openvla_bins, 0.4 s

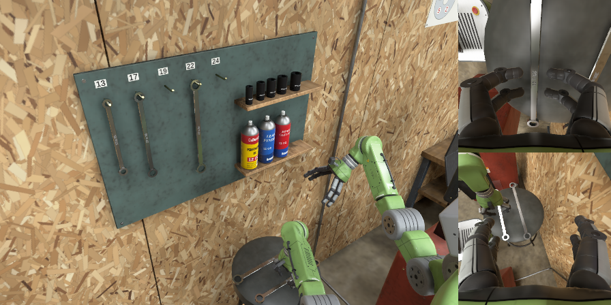R 353 146 1275, -68 67 30, -28 -62 74, 126, tips 18 -74 147, 18 74 147, -18 74 147, -18 -74 147. L 232 493 1252, 1 84 54, -53 -45 72, 33, tips 18 25 131, 18 -25 131, -18 -25 131, -18 24 130. Camera 1885, -1 -84 -54

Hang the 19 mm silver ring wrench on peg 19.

128 128 128 128 128 128 255 128 128 128 128 128 128 128 128 128 128 128 128 128 142 138 128 128 128 67 128 128 128 128 128 128 128 128 128 128 128 128
